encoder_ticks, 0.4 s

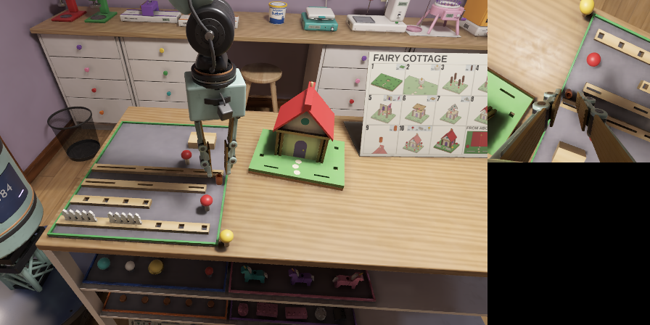R joints -4 38 115 0 28 78, 717 46 70, -1 0 -100, -97 -26 0, 34. Torso joints 50. Camera 806 -521 578, -3 75 -66, 100 6 2
2006,2477,3354,2053,2364,2938,34,50

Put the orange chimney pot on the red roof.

2004,2492,3362,2041,2336,2951,34,50
